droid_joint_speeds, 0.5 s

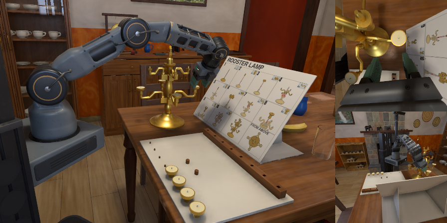R joints 40 53 51 31 83 -104, 574 -305 968, 26 44 -86, 85 -53 -2, 52. Torso joints 454. Base. Camera -406 -669 1211, 83 44 -35, 48 -88 4

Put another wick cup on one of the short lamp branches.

[0.31, -0.48, 0.92, -0.08, -0.38, -0.26, 0.44, 0.000, 0.000, 0.000, 0.000]
